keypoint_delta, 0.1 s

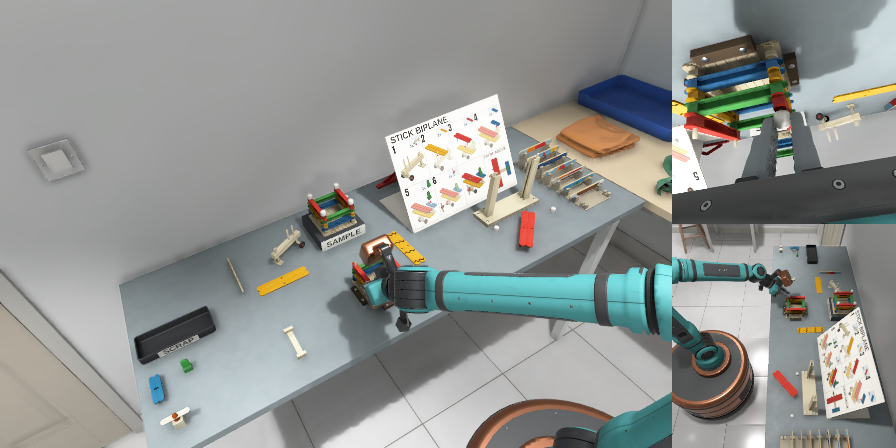R 21 808 660, -34 68 65, -88 0 -47, 15. Base. Camera 902, -6 67 74, 100 9 0

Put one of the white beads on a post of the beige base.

R500501500487500493513500507 B500500500
